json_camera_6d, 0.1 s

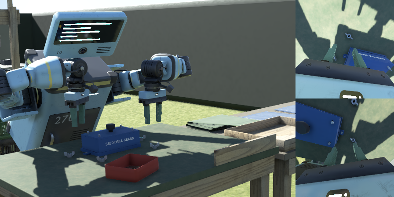R -265 90 1839, 3 99 17, -34 17 -93, 50. L 22 86 1944, 2 99 15, -74 12 -67, 50. Base. Camera 490, -2 -99 -15
{"right": {"position": [-0.265, 0.090, 1.839], "rotation": [0.941, 0.030, -0.336, -0.336, 0.168, -0.927], "gripper": 0.050}, "left": {"position": [0.022, 0.086, 1.944], "rotation": [0.677, 0.098, -0.729, -0.735, 0.121, -0.667], "gripper": 0.050}, "base": [0.000, 0.000, 0.000]}

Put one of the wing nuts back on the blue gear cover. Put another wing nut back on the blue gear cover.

{"right": {"position": [-0.290, 0.110, 1.825], "rotation": [0.982, 0.011, -0.189, -0.189, 0.161, -0.969], "gripper": 0.050}, "left": {"position": [0.024, 0.102, 1.929], "rotation": [0.893, 0.045, -0.447, -0.449, 0.145, -0.882], "gripper": 0.050}, "base": [0.000, 0.000, 0.000]}
